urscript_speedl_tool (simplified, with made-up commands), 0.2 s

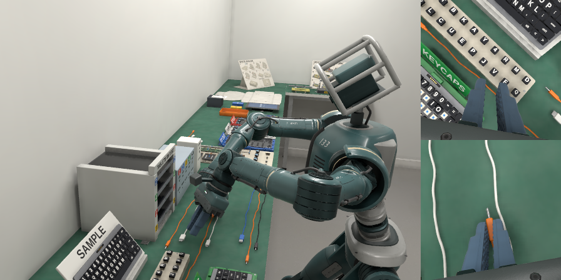R 37 707 1292, 11 86 50, 98 -1 -20, 8. L -25 566 940, -47 86 -18, -35 0 94, 15. Base. Camera 1544, 1 31 95, 100 -4 0

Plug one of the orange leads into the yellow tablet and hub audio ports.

right: speedl(in_tool([0.083, 0.002, 0.014, 0.00, 0.00, 0.00]), a=5)
right: rq_move(255)
left: speedl(in_tool([-0.031, 0.044, 0.008, 0.15, 0.00, -0.27]), a=5)
left: rq_move(220)
set_base([0.000, 0.000, 0.00])
